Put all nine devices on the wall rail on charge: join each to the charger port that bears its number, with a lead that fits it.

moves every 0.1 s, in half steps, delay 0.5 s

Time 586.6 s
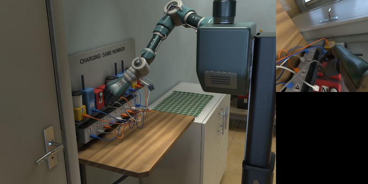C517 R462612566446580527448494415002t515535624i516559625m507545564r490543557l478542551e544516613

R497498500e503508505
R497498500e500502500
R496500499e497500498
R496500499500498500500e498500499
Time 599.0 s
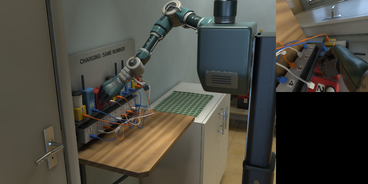C517 R456613570444577531452500412000t514542620i517552623m507545566r490542558l479540552e542517611

Rm500500503r500499502l501499502
Rt501505499i501494498m500499505r500498503l501498504
Rt503519493i503480491r500499503
Rt504528487i505472484m500500501r500500501l500500501
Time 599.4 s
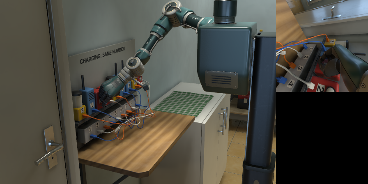C517 R456613569444577531452500412000t514545620i522551623m507545563r490543556l478542551e541517611

Rt503523488i501478486m500500498r500501499l500501499
Rt504510495i498492495m500500497r500501497l500501498
Rt505497502i501503503m500500497l500501498
Rt504489505i499511507m500500497r500501498l500501498
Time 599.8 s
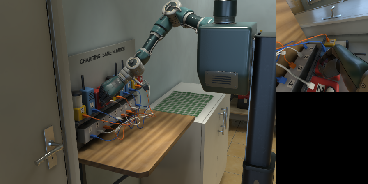C517 R456613570444577531452500412000t514539621i518556625m507545564r490542557l479541552e541517611

Rt501484506i496515507m500501498r500501498
Rt501486505m500500501r500500501l500500501
Rt503488504m500499504r500499503l501499503
Rt503489504m500499505r500499504l501499504
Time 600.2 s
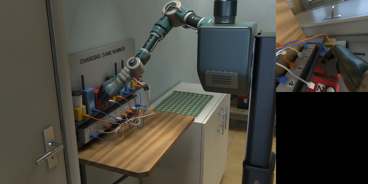C517 R456613570444577531452500412000t512554616i521541618m507545564r490542557l478541551e541517611

Rt503489504i500510504l501499503
Rm500500502
Rt502510496i502489495m500500502r500500502l500499502
Rt504523490i504475487m500500501r500500501l500500501
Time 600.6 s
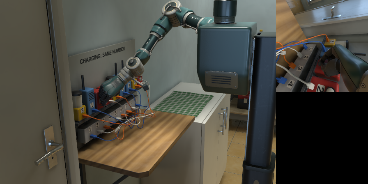C517 R456613569444577531452500412000t510549618i519547622m507545562r490543555l478542550e541517611

Rt505527487i504473484m500500498r500501499l500501499
Rt504519491i504481489r500501497l500501498
Rt505510496i504490495m500500497l500501498
Rt504501500i503498500m500500497r500501498l500501498
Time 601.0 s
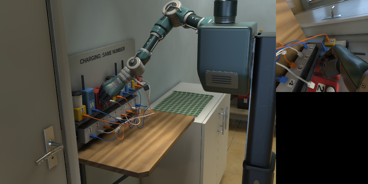C517 R456613570444577531452499412000t513538622i519557626m507544567r490542559l479540553e542517611

Rt503492502i501506503r500501498l500501498
Rt502489503i497509504m500501498l500501499
Rm500500501r500499501l500499502
Rt501502500i499497499m500500504r500499503l501499503
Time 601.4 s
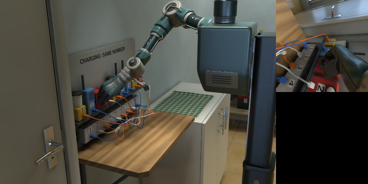C517 R456613570444577530452499412000t510546619i517550623m507544566r490542558l479541553e542517611

Rt503517494i502482491r500499503l501499503
Rt504528487i504472483m500500501r500500501l501500501
Rt504524488i501478486m500500498r500501499l500500499
Rt503509496i498495497m500500497r500501497l500501498
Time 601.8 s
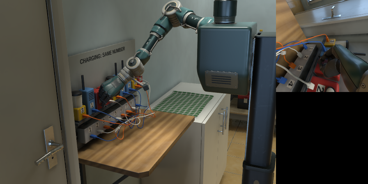C517 R456613569444577531452500412000t513541620i520554625m507545563r490543556l478542550e541517611

Rt504497502i501504503m500500497
Rt504490505i500511507m500500497r500501498l500501498
Rt501485506i497515507r500501498
Ri498512505m500500501r501500500l500500501
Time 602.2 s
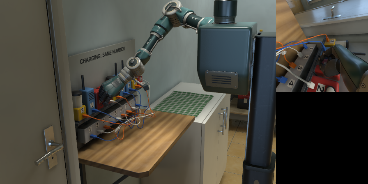C517 R456613570444577531452500412000t513550617i523543620m507544566r490542559l479541553e542517611

Rm500500503r501499502l500499503
Rt502489504i500510504m500499504r500498503
Rm500499504r500499503l501499503
hold
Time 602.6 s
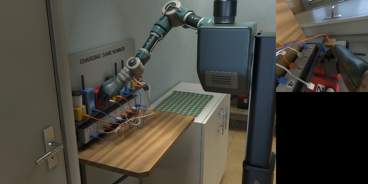C517 R456613569444577531452500412000t511552617i521544621m507545563r490543556l478542551e541517611

Rt502506498i502492497m500500502r500500502l501499502
Rt504520492i503478489r500500501l500500501
Rt505527487i504473484m500501498r500500499l500501499
Rt505521489i505479487m500500497r500501497l500501498
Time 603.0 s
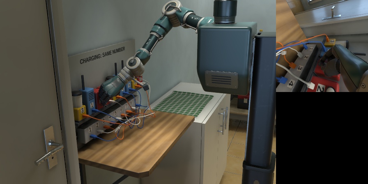C517 R456613570444577531452500412000t510547618i519550624m507544565r490542558l478541552e541517611

Rt505512494i503488493m500500497
Rt504503498i503498499m500500497r500501497l500501498
Rt503495501i502506503m500500497l500501498
Rt503492502i502507503m500501498
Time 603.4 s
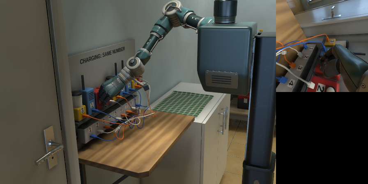C517 R456613570444577531452500412000t512544620i518550624m507544568r490541560l479540554e542517611

Rm500500501r500500501l500500501
Rt501502500i500497499m500500504r500499503l500499503
Rt501506499i500493497m500499504r500499504l501499504
Rt502508499i500492497m500500503l501499503
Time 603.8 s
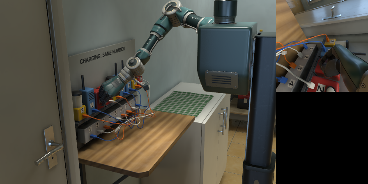C517 R456613570444577531452500412000t510545619i518550623m507544564r490542557l479541552e541517611

Rt502506499i500494497m500500502
Rt501500501i499500500m500501498r500501498l500501498
Rt500496501i498504501m500500498r500501499l500501499
Rt501496501m500500499l500500501
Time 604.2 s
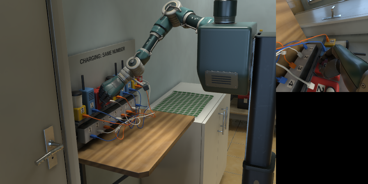C517 R456613570444577531452500412000t513539621i520555626m507544564r490542557l478541552e541517611

Rt501500500i500499500m500499502r500500502
Rt502514495i502485494
Rt502515495i502484493l500500501
Ri501488494m500501499r500500499l500500499
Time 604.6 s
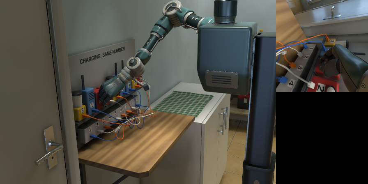C517 R456613570443577531452499412000t513543621i519552624m507544567r490542559l479541553e542517611

Rt501502500i498498499m500500497r500501497l500501498
Rt501495501i496505501m500500497
Rm500500499r500501499l500501500
Rm500500501r500500501l500500502
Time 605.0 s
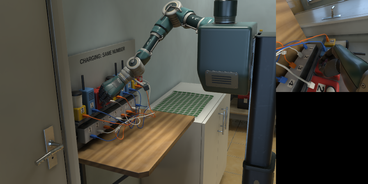C517 R456613570443577531452499412000t514542621i519552624m507544567r490542559l479540554e542517611

Rt501505499i500494498m500500503r500499503l500499503
Rt502518493i502481491r500499502l500499502
Rt503523490i504477488m500501500r500500501l500500501
Rt503517492i504483491m500500497r500501498l500501498
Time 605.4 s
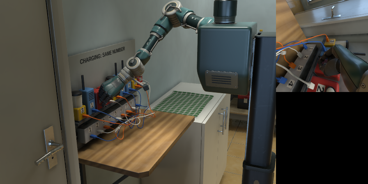C517 R456613569443577531452499412000t513543621i520553624m507544565r490542557l479541552e541517611

Rt503508496i503491496m500500497r500501497
Rt502499500i502500500m500500497l500501498
Rt501494501i501504502m500501498r500501498l500501498
Rm500501500r500501500l500500501
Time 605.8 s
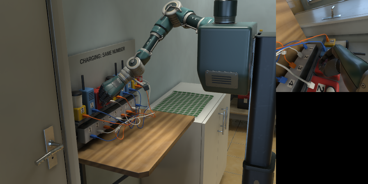C517 R456613570443577531452499412000t514543621i518552624m507544567r490541559l479540554e542517611

Rm500500503r500499502l500499502
Rt502511496i502488495m500499504r500499503l501499503
Rt504524490i504476487m500499502r500499502
Rt504527487i504474484m500500499r500501499l500501500
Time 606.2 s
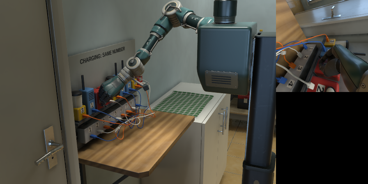C517 R456613569443577531452500412000t514543621i518552624m507544564r490542557l479541551e541517611

Rt504520491i503481489m500500497r500501497l500501498
Rt505511495i504489495
Rt504502499i502498499m500500497r500501498l500501498
Rt502493502i499506502m500500497r500501498l500501498
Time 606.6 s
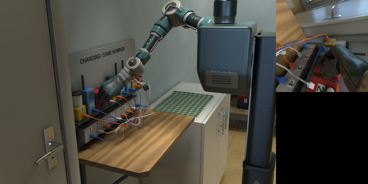C517 R456613570444577531452500412000t514540621i519553625m507544566r490542558l479541552e542517611

Rm500501499r500500499l500500501
Rm500500503r500499502l500499502
Rt501504498i500495498m500500505r500498503l500498504
Rt503518493i503482492r500499503
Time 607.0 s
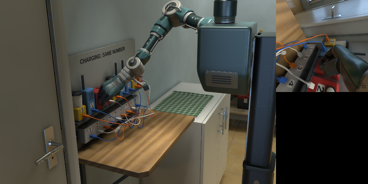C517 R456613570444577531452500412000t512545620i519551623m507544564r490543557l479542551e541517611

Rt505528487i505473485m500500501r500500501l501500501
Rt503520491i500481489m500500497r500501498l501501498
Rt503505498i497496498
Rt504493503i500506504r500501497l500501498
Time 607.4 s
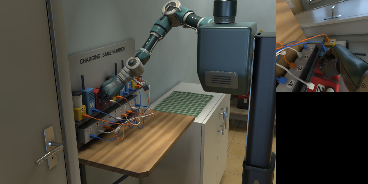C517 R456613569444577531452500412000t514539622i518556625m507545563r490543556l478542551e541517611

Rt504486505i499514507m500500497l500501498
Ri499512505m500501499r500501499l500501500
Rm500500502r500500502l500499502
Rt503489504m500499504r500499503l500499503
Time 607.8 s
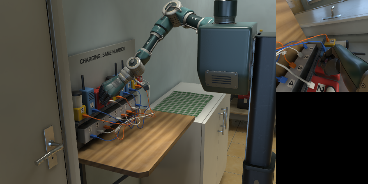C517 R456613570444577531452500412000t510553616i519542619m507544565r490542558l479541552e542517611

Rt503489504i500509504m500499504r500499503l500499503
Rm500500503r500499503l501499503
Rt502503499i501496498m499500503
Rt503517494i503482491m500500501
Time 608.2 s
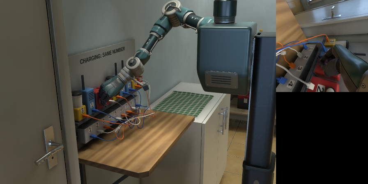C517 R456613569444577531452500412000t510549617i519547623m507545562r490543556l478542550e541517611

Rt505528487i505473483m500500499r500501499l500501500
Rt504522489i500480488m500500497r500501498l500501498
Rt503505498i499497499m500500497r500501497
Rt504495503i501506505m500500497l500501498
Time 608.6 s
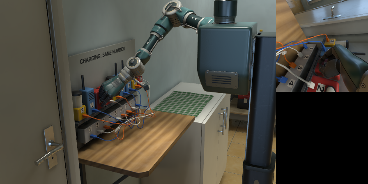C517 R456613570444577531452500412000t512539621i519557626m507544566r490541559l478541553e542517611

Rt503488505i500513507m500500497r500501497l500501498
Rt501486505i498514506r500501498
Rm500500501r500500501l500500501
Rt502489504i500510504m500500503r500499502l500499503
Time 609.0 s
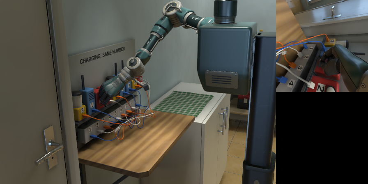C517 R456613570443577531452499412000t509554616i519540617m506544566r490542558l479541553e542517611

Rm500500504r500499503
Rt502491503l500499503
Rt501497501m500500502r500500502
Rt502512496i501487494l501500502
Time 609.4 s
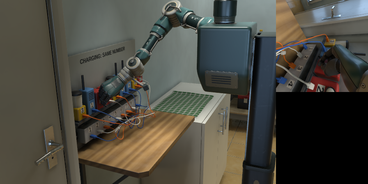C517 R456613569444577531452500412000t510550617i520546622m506544563r490543556l478542550e541517611

Rt504524490i503476487m500500499l501500500
Rt505526488i503474485m500500498r500501499l500501499
Rt505516493i503483491m500500497r500501497l500501498
Rt506507497i504493497m500500497
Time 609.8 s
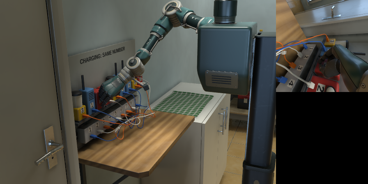C517 R456613570444577531452500412000t512540621i520555626m506544567r490541559l478540553e542517611

Rt504498500i502503501m500500497r500501497l500501498
R496498502t503492502i501509503m500500497l500501498
R503496500i498508503m500501500r500501499l500501500
R514494496497500498500t502493502m500500502r500500501l501499501
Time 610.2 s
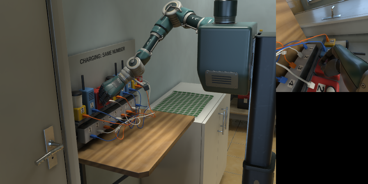C517 R457613570444577530452499412000t509547619i517548622m506544566r490542559l479540554e542517611

R529492489491494498500t501493502i499505501m500500505r500500503l501498502
R543494481484486498500t501489502i498509501m500498507r500499503l501497504
R550502478481476492500t501488502i497511500m500499509r500499504l500500505
R548512482485468483500m500500507r500499503l500499506
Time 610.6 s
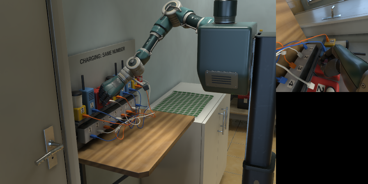C517 R456613569444577531452500412000t511545619i520550624m506544563r490543556l478542551e541517611

R537524486497464475500t501496501
R524530486509466472500r500500502
R510532490522472469500i499500500r500500502l500500501
R501532496532478469500t501501501r500500502e418450430
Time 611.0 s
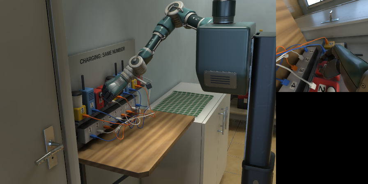C517 R461612568444579523456495410002t513534622i519559626m506544567r490542559l479540553e548519616

R497534500537486473500r500500502e425470433
R496538505541492477500e433492440
R490540510539498483500e440508447
R483540509530504488500r500499501e451522459
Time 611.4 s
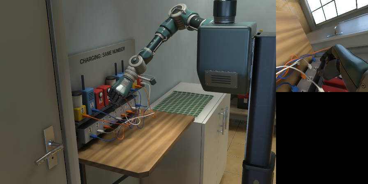C517 R470617565454588508478497402015t514526624i516567626m506544574r490541562l478539559e548520616

R481532508518506494500e471532482
R485522506507506498500r500499501e489532501
R495510503
R500502500i499499499
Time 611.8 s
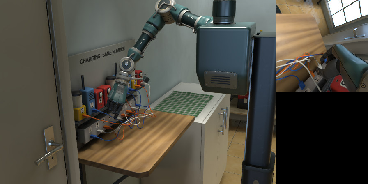C517 R470626566472591530494529405014t515527624i515567626m507544574r490541565l478539559e529513599

hold
hold
hold
R506510492e499514504
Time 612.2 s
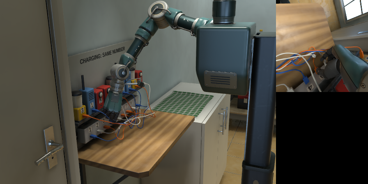C517 R466632568477589540492540409014t515527625i515567626m507544574r490540565l478539559e525518597

R514520486e501522508
R516526482498498499500i500501500e501532511
R515526481497498498500e502540514
R512524481498498496500e503540515
